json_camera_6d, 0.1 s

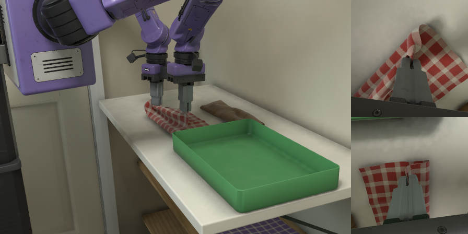R 28 -29 1194, -1 96 29, -88 12 -45, 2. L -59 -51 1359, -1 96 29, 56 -24 80, 3. Base. Camera 426, -5 -95 -31
{"right": {"position": [0.028, -0.029, 1.194], "rotation": [0.466, 0.261, -0.845, -0.884, 0.124, -0.450], "gripper": 0.002}, "left": {"position": [-0.059, -0.051, 1.359], "rotation": [-0.830, -0.168, 0.532, 0.558, -0.237, 0.795], "gripper": 0.003}, "base": [0.000, 0.000, 0.000]}

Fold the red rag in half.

{"right": {"position": [0.031, -0.028, 1.196], "rotation": [0.471, 0.261, -0.842, -0.882, 0.126, -0.455], "gripper": 0.000}, "left": {"position": [-0.057, -0.051, 1.360], "rotation": [-0.849, -0.160, 0.503, 0.528, -0.233, 0.817], "gripper": 0.001}, "base": [0.000, 0.000, 0.000]}
